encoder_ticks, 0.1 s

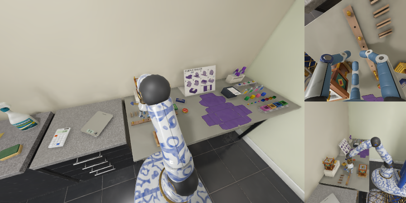R joints -19 30 -17 104 11 48 52, 510 47 121, -2 0 -100, 58 -82 -1, 26, tips 0 -21 147, 18 10 147, -18 11 146. Torso joints 583. Base. Camera 18 129 760, 69 -19 -70, -27 -96 0
1831,2393,1858,3232,2174,2598,2637,26,0,-21,147,18,10,147,-18,11,146,583,0,0,2048

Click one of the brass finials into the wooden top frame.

1853,2471,1899,3184,2178,2557,2555,26,0,-21,147,19,10,147,-18,11,147,583,0,0,2048
